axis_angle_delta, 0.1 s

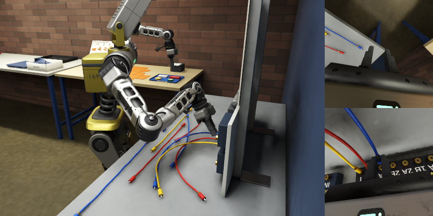R 472 -250 65, 45 -20 -87, 41 91 0, 12. L 312 429 205, 14 0 -99, -1 100 0, 28. Base. Camera 264 -1227 569, -1 93 -37, 100 1 -1

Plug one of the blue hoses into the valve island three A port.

right position: 0.1 0.0 -0.1; rotation: 0.07 -0.68 0.73 0.2; gripper: 0.0
left position: 0.0 0.0 0.0
base: 0.0 0.0 0.0
